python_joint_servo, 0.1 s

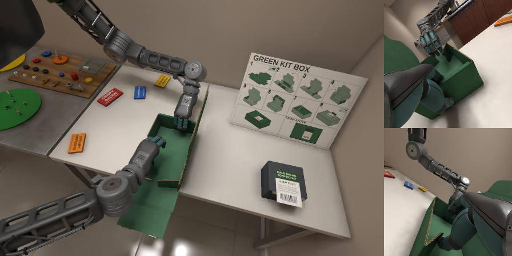R joints 23 38 -51 96 107 -43 -76, 443 -21 876, 6 52 -85, 9 85 52, 49, tips 15 15 124, 21 79 125, 4 78 126, -12 79 122. L joints 18 19 -16 82 67 -87 -79, 491 153 834, -1 -13 -99, 6 99 -13, 4, tips 15 -41 122, 21 -60 125, 5 -59 125, -12 -60 121. Torso joints 418. Base. Camera 617 -319 1455, -10 60 -79, 97 24 7
right.servo_j([0.407, 0.664, -0.884, 1.669, 1.869, -0.742, -1.324])
right.gripper.move(0.049)
right.move_thumb(0.015, 0.015, 0.124)
right.move_index(0.021, 0.079, 0.125)
right.move_middle(0.004, 0.078, 0.126)
right.move_ring(-0.012, 0.079, 0.122)
left.servo_j([0.322, 0.333, -0.280, 1.440, 1.167, -1.527, -1.387])
left.gripper.move(0.004)
left.move_thumb(0.015, -0.041, 0.122)
left.move_index(0.021, -0.060, 0.125)
left.move_middle(0.005, -0.059, 0.125)
left.move_ring(-0.012, -0.060, 0.121)
torso.move(0.418)
base.move(0.000, 0.000, 0.000)

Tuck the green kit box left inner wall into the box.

right.servo_j([0.409, 0.665, -0.902, 1.693, 1.869, -0.782, -1.333])
right.gripper.move(0.048)
right.move_thumb(0.015, 0.015, 0.125)
left.servo_j([0.322, 0.332, -0.279, 1.441, 1.167, -1.526, -1.385])
left.gripper.move(0.000)
left.move_thumb(0.018, -0.055, 0.117)
left.move_index(0.020, -0.050, 0.121)
left.move_middle(0.005, -0.054, 0.123)
left.move_ring(-0.012, -0.058, 0.120)
